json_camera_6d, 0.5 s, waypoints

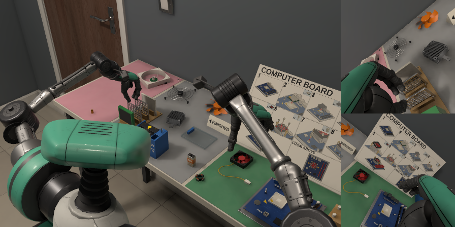R 194 60 979, 3 82 57, 70 -43 57, 96, tips 15 -12 123, 21 106 124, 4 106 125, -13 107 122, -28 104 102. L -151 -62 1453, 4 81 58, -69 44 -58, 14, tips 15 -32 124, 23 -61 125, 6 -62 125, -10 -40 66, -22 -39 60. Base. Camera 901, -3 -82 -58
{"right": {"position": [0.194, 0.060, 0.979], "rotation": [-0.713, -0.384, 0.587, 0.701, -0.426, 0.572], "gripper": 0.096, "thumb": [0.015, -0.012, 0.123], "index": [0.021, 0.106, 0.124], "middle": [0.004, 0.106, 0.125], "ring": [-0.013, 0.107, 0.122], "little": [-0.028, 0.104, 0.102]}, "left": {"position": [-0.151, -0.062, 1.453], "rotation": [0.726, 0.378, -0.575, -0.687, 0.442, -0.576], "gripper": 0.014, "thumb": [0.015, -0.032, 0.124], "index": [0.023, -0.061, 0.125], "middle": [0.006, -0.062, 0.125], "ring": [-0.010, -0.040, 0.066], "little": [-0.022, -0.039, 0.060]}, "base": [0.000, 0.000, 0.000]}

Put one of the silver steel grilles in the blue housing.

{"right": {"position": [0.194, 0.060, 0.979], "rotation": [-0.713, -0.384, 0.587, 0.701, -0.426, 0.572], "gripper": 0.096, "thumb": [0.015, -0.012, 0.123], "index": [0.021, 0.106, 0.124], "middle": [0.004, 0.106, 0.125], "ring": [-0.013, 0.107, 0.122], "little": [-0.028, 0.104, 0.102]}, "left": {"position": [-0.152, -0.051, 1.462], "rotation": [0.727, 0.379, -0.573, -0.686, 0.444, -0.576], "gripper": 0.015, "thumb": [0.015, -0.031, 0.124], "index": [0.023, -0.061, 0.126], "middle": [0.006, -0.062, 0.125], "ring": [-0.010, -0.040, 0.066], "little": [-0.021, -0.039, 0.059]}, "base": [0.000, 0.000, 0.000]}
